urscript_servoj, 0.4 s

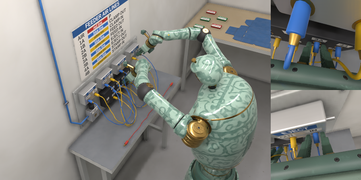R joints 131 44 -108 90 -121 76 -151, 681 -261 255, 64 -1 -77, -1 -100 1, 24. L joints 120 -9 -113 61 -123 74 -122, 681 -76 153, 64 -1 -77, 0 -100 1, 24. Torso joints 230. Base. Camera -121 1106 1311, 40 -64 -66, -86 -51 -3
servoj([2.2919, 0.7598, -1.8916, 1.5721, -2.1124, 1.3312, -2.6389]) # right
rq_move(200) # right
servoj([2.0878, -0.1509, -1.9696, 1.0670, -2.1495, 1.2831, -2.1380]) # left
rq_move(200) # left
set_torso([0.230])
set_base([0.000, 0.000, 0.0000])

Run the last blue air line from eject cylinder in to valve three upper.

servoj([2.3157, 0.7827, -1.8933, 1.6181, -2.1187, 1.3498, -2.6264]) # right
servoj([2.1112, -0.1303, -1.9487, 1.1345, -2.1761, 1.3214, -2.1135]) # left
set_base([0.000, 0.000, -0.0005])
